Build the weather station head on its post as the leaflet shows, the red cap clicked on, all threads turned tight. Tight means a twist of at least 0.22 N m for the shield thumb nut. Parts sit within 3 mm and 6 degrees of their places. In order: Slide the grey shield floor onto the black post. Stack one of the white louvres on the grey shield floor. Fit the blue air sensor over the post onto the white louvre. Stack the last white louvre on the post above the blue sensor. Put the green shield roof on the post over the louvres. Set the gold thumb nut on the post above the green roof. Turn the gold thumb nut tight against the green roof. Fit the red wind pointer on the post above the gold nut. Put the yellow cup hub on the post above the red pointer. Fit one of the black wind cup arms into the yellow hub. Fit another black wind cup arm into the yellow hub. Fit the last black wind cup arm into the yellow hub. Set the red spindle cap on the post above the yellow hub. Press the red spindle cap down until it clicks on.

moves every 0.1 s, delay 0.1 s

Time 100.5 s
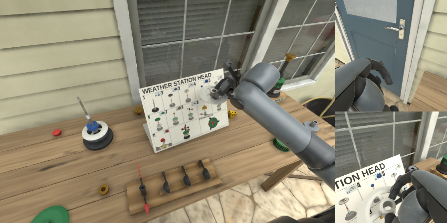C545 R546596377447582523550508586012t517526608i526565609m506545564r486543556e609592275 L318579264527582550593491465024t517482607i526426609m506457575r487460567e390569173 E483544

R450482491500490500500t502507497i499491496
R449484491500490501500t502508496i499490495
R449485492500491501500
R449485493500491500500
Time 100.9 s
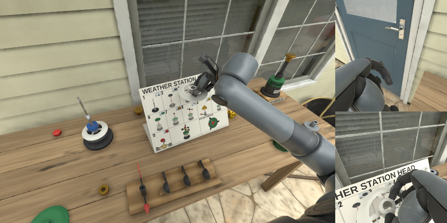C545 R524589373444582515537508593013t517526608i526565609m506545564r486543556e604589287 L318579264527582550593491465024t517482607i526426609m506457575r487460567e390569173 E483544

R448485494500491500500
R447486495500491500500
R447487496500491501500e469494531
R447488496500491501500e469493528
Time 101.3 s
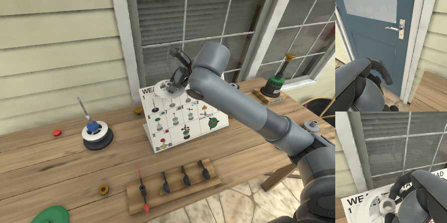C545 R504584370443582508526508596013t517526608i526565609m506545564r486543556e593588301 L318579264527582550593491465024t517482607i526426609m506457575r487460567e390569173 E483544

R447489496500492500500
R447489496500492500500
R447490497500492501500
R446492498500492501500
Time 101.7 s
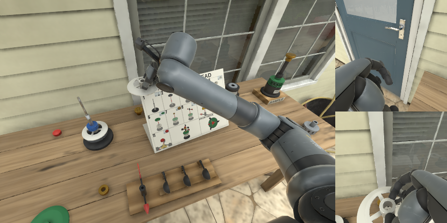C545 R477578368443582500512509599013t517526608i526565609m506545564r486543556e577585313 L318579264527582550593491465024t517482607i526426609m506457575r487460567e390569173 E483544

R446493498501492501500
R446493499501492501500e460487514
R446495499500492500500e460484512
R446496500500492500500
